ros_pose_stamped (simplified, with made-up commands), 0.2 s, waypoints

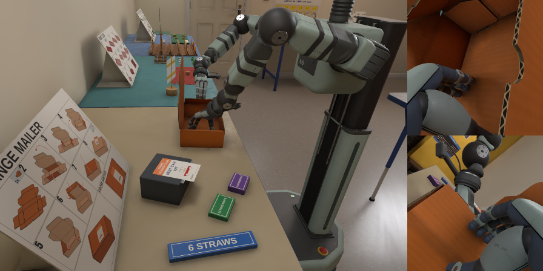R 493 -116 895, 5 53 -84, 8 84 54, 46, tips 13 10 105, 18 68 105, 3 70 105, -10 70 102. L 501 23 812, 4 -2 -100, -70 72 -4, 81, tips 13 10 103, 18 -89 104, 3 -90 105, -11 -90 102. Base. Camera 608 930 1318, -10 -86 -50, -99 10 4
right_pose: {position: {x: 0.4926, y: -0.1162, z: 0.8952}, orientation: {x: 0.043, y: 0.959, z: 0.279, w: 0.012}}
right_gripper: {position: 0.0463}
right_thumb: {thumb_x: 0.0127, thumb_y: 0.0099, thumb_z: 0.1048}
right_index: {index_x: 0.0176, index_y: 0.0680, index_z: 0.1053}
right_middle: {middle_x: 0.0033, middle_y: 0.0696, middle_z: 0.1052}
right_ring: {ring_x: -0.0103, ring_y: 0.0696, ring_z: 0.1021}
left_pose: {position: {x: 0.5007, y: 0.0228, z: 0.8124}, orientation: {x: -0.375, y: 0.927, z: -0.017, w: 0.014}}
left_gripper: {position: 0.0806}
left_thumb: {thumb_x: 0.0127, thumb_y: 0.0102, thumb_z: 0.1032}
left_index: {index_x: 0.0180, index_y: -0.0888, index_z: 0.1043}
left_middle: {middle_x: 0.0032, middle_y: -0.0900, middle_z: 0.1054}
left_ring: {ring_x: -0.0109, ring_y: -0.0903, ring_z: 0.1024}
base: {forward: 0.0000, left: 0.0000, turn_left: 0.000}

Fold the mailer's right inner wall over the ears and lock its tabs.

right_pose: {position: {x: 0.4944, y: -0.1074, z: 0.8768}, orientation: {x: 0.041, y: 0.972, z: 0.229, w: 0.035}}
right_gripper: {position: 0.0520}
right_thumb: {thumb_x: 0.0127, thumb_y: 0.0069, thumb_z: 0.1048}
right_index: {index_x: 0.0176, index_y: 0.0730, index_z: 0.1053}
right_middle: {middle_x: 0.0033, middle_y: 0.0716, middle_z: 0.1052}
right_ring: {ring_x: -0.0103, ring_y: 0.0712, ring_z: 0.1021}
left_pose: {position: {x: 0.4985, y: 0.0255, z: 0.8010}, orientation: {x: -0.375, y: 0.927, z: -0.010, w: 0.009}}
left_gripper: {position: 0.0726}
left_thumb: {thumb_x: 0.0148, thumb_y: -0.0039, thumb_z: 0.1070}
left_index: {index_x: 0.0179, index_y: -0.0888, index_z: 0.1045}
left_middle: {middle_x: 0.0033, middle_y: -0.0793, middle_z: 0.1077}
left_ring: {ring_x: -0.0108, ring_y: -0.0897, ring_z: 0.1024}
